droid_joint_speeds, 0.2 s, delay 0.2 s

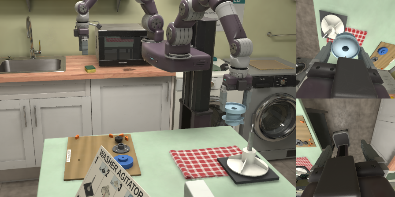R joints -3 21 17 97 0 45 3, 458 -166 356, 0 0 -100, 0 -100 0, 94. L joints 95 41 11 84 1 44 -11, 25 653 294, 1 0 -100, 99 -11 1, 85. Torso joints 932. Base. Camera 734 1714 761, -31 -89 -34, -95 32 2

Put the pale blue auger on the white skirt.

[0.00, 0.00, 0.00, 0.00, 0.00, 0.00, 0.00, 0.00, 0.07, 0.11, -0.04, -0.14, -0.01, 0.10, -0.04, 0.21, 0.000, 0.000, 0.000, 0.00]
